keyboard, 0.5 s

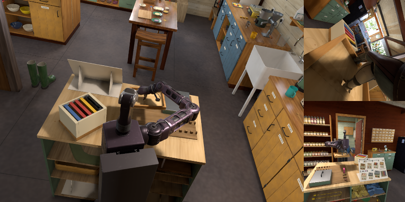R 97 1076 1252, -18 92 34, -98 -17 -6, 73, tips 14 3 106, 20 88 105, 5 88 106, -8 34 56, -17 33 50. Base. Camera 1327, 11 65 75, 99 -17 0

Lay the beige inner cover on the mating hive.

> a113 f5 s23 q12 z8 thumb -2 0 -1 index -1 2 -1
